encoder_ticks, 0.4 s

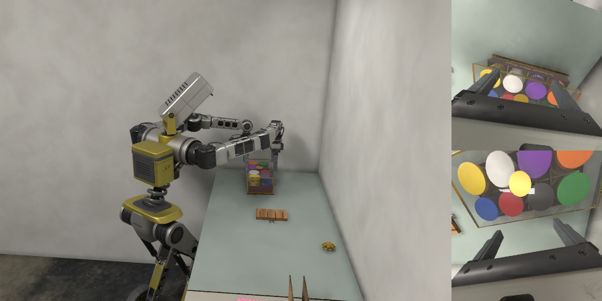R joints 95 22 -100 43 97 -94 -107, 591 -250 131, -9 -7 -99, 79 60 -11, 104. L joints 98 -19 -108 35 118 -85 -1, 497 -122 130, -9 -7 -99, 79 61 -12, 104. Torso joints 319. Base. Camera -1139 -1236 938, 74 57 -35, 61 -79 2
3131,2302,910,2540,3154,977,831,104,3166,1830,815,2443,3396,1085,2034,104,319,0,0,2048

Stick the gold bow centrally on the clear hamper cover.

3127,2290,912,2498,3151,975,802,104,3177,1865,818,2513,3393,1101,2063,104,319,0,0,2048
